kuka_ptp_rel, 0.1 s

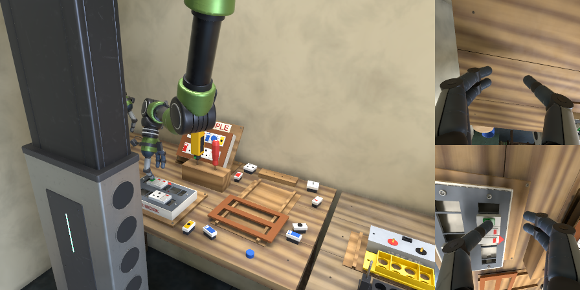R joints -58 10 72 20 -103 48, 285 134 82, 19 0 -98, 96 21 19, 51, tips 0 -34 145, 12 35 146, -12 34 147. L joints 40 20 63 34 -105 58, 471 468 123, 0 0 -100, 9 -100 0, 54, tips 0 36 146, 12 -34 147, -12 -35 147. Torso joints 825. Base. Camera -527 -574 676, 80 44 -41, 49 -87 3

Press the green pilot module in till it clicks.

R: PTP_REL {A1 0.54, A2 -1.30, A3 2.85, A4 -0.29, A5 -1.43, A6 -1.16}
R: GRIP(58.3)
R: SET_thumb({thumb_x 0.0, thumb_y -1.7, thumb_z -0.5})
L: PTP_REL {A1 -1.55, A2 -1.61, A3 3.19, A4 1.54, A5 -0.68, A6 2.98}
L: GRIP(53.3)
